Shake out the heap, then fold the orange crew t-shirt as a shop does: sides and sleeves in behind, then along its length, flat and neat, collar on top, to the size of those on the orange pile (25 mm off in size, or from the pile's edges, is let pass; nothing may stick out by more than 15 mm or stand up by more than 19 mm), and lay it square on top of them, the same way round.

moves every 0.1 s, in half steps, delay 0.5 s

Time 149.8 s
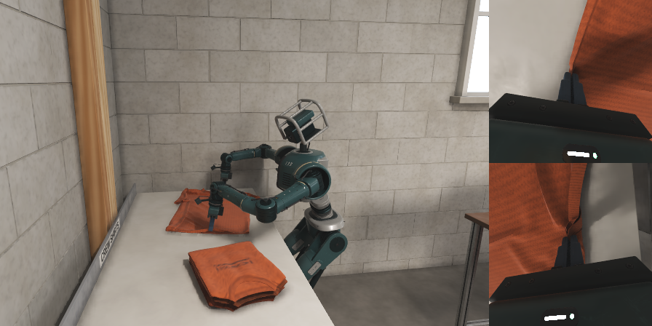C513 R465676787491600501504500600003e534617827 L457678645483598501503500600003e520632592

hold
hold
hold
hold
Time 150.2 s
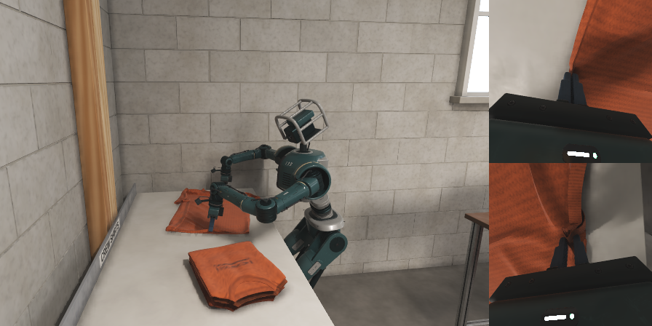C513 R465680787491600501504500600013e534618827 L457679645483598501503500600003e520632592

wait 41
R500500500500500500512
hold
hold
hold
R500500500500500500513
hold
hold
hold
hold
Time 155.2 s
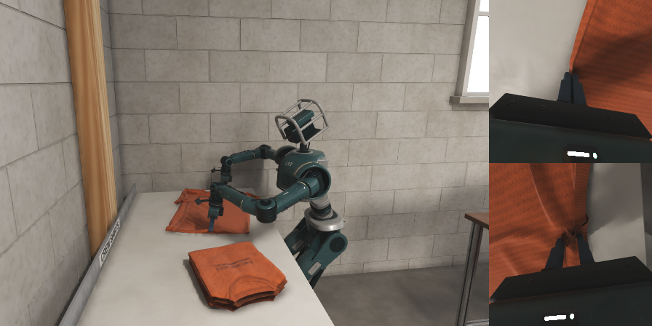C513 R465680787491600501504500600025e534618827 L457679645483598501503500600003e520632592

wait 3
L501500497
L503502489
L505502479500498500500
L508500476
L507500474500496500500
L507502474
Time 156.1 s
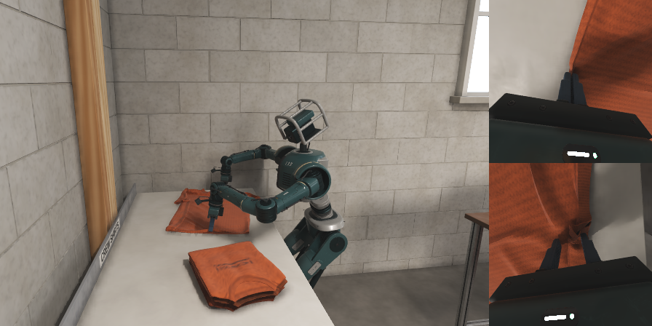C513 R465680787491600501504500600038e534618827 L457679645483598501503500600003e520632592

L507502474
L507500474500498500500
L508500476500496500500
L508502476500496500500
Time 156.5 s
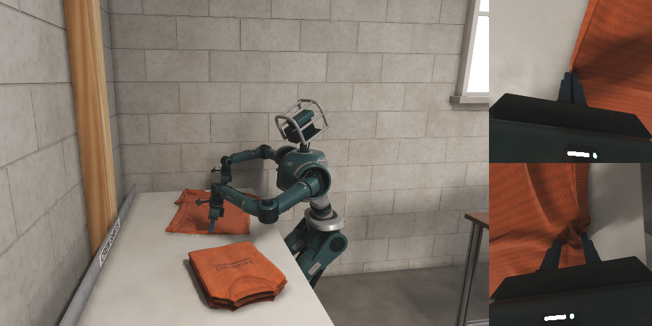C513 R465680787491600501504500600038e534618827 L458679642482598501503500600003e522632589

L506502477
L505500484499498498500
L502500495
hold
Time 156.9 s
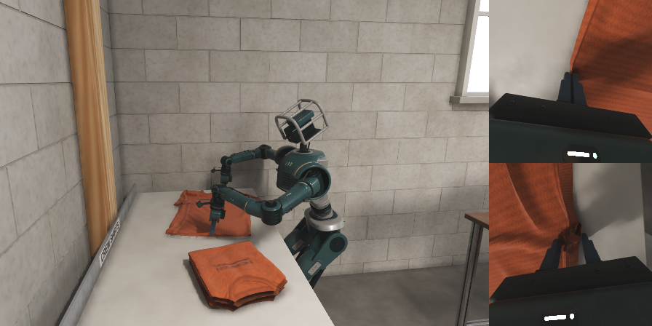C513 R465680787491600501504500600038e534618827 L459679637482598500501500600003e525632586

hold
hold
hold
hold
